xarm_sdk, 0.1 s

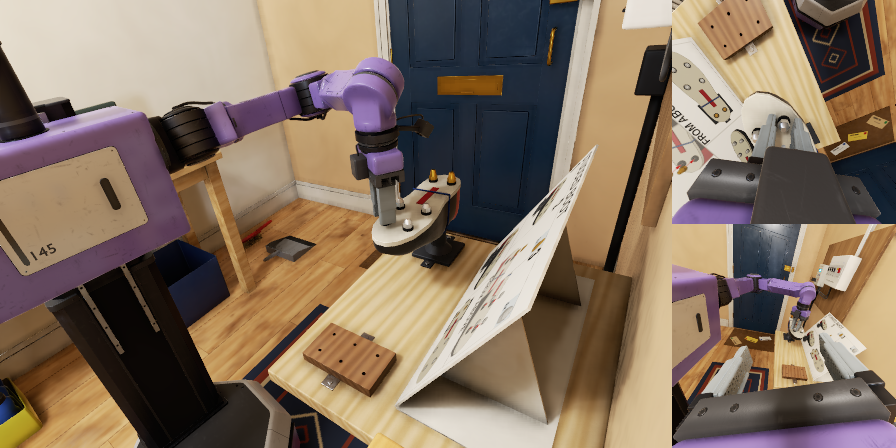R 364 -90 1174, -6 99 -15, 90 12 41, 94. L 438 397 967, 1 -1 -100, -86 51 -1, 24. Camera 827 -36 1293, -67 55 -50, 69 71 -14
right.set_servo_cartesian([364.1, -89.9, 1173.5, 110.7, -64.0, 164.6])
right.set_gripper_position(850)
left.set_servo_cartesian([438.3, 397.0, 967.2, -179.5, -0.1, -120.9])
left.set_gripper_position(215)

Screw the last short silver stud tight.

right.set_servo_cartesian([364.0, -89.9, 1173.5, 110.6, -64.0, 164.6])
left.set_servo_cartesian([438.1, 397.0, 967.1, -179.5, -0.1, -93.6])
